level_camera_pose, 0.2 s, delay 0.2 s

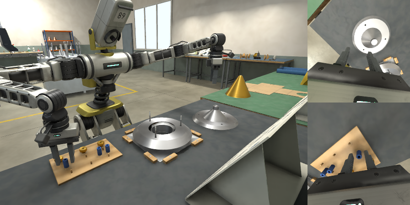R -302 367 469, 0 100 0, -96 0 -29, 32. L 324 202 916, 0 100 0, -14 0 -99, 53. Base. Camera 1224, 0 34 94, 100 1 0
R425592367500600500404500471032 L581550479500600500486500401053 B500500500

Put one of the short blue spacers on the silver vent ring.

R424592367500600500404500471000
